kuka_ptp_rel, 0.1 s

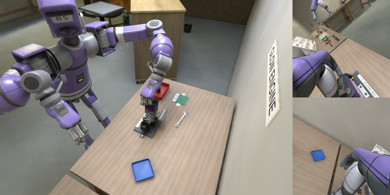R joints 123 80 -77 132 77 -83 53, 428 -273 262, 0 0 -100, 100 -1 0, 69, tips 15 5 125, 21 89 125, 4 89 126, -12 89 122. L joints 126 46 -105 100 122 -53 -47, 480 87 159, 1 0 -100, -2 100 0, 0, tips 18 -36 106, 18 -56 108, 6 -45 63, -10 -43 56. Torso joints 442. Base. Camera 876 -425 796, -46 58 -68, 79 61 -1

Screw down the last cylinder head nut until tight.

R: GRIP(69.1)
L: PTP_REL {A1 -1.46, A2 -3.81, A3 1.67, A4 -5.82, A5 2.44, A6 -8.56, A7 -11.36}
